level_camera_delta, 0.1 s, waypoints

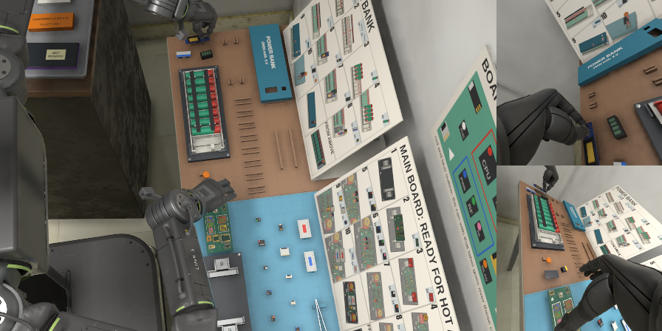R -74 1204 438, 0 100 0, 65 0 76, 81, tips 13 -10 103, 18 89 104, 3 90 105, -10 90 102, -24 88 86. L -92 1256 911, -1 100 -1, -85 -1 -52, 0, tips 13 -32 104, 14 -46 106, 5 -37 58, -8 -34 51, -18 -33 47. Base. Camera 2140, 1 92 40, 100 -1 0

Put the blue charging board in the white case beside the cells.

R500500501500498500500t500500500i500500500m500500500r500500500l500500500 L500478497501501499501t500495499i501506498m500500500r500500500l500500500 B500500500
